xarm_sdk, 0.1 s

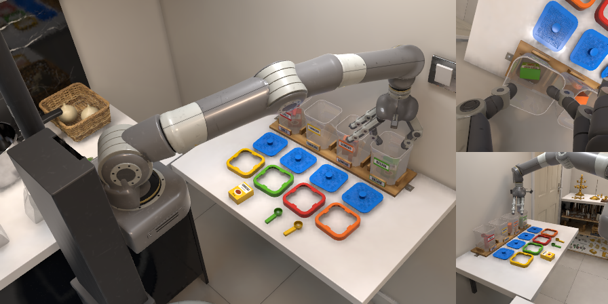R 760 -288 151, 0 0 -100, -41 91 0, 52, tips 0 -39 176, 30 119 162, 0 37 178, -30 122 159. Camera -301 -829 1193, 46 58 -67, 71 -70 -11
arm.set_servo_cartesian([760.0, -287.8, 150.9, 179.9, -0.1, -156.0])
arm.set_gripper_position(290)
arm.move_thumb(0.0, -38.8, 176.0)
arm.move_index(30.3, 119.4, 161.7)
arm.move_middle(0.0, 36.5, 178.2)
arm.move_ring(-30.3, 122.5, 159.1)

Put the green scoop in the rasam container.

arm.set_servo_cartesian([760.2, -287.8, 152.7, 180.0, -0.1, -156.0])
arm.set_gripper_position(260)
arm.move_thumb(0.0, -34.8, 176.0)
arm.move_index(30.3, 124.3, 156.7)
arm.move_middle(0.0, 32.5, 178.2)
arm.move_ring(-30.3, 124.5, 157.1)
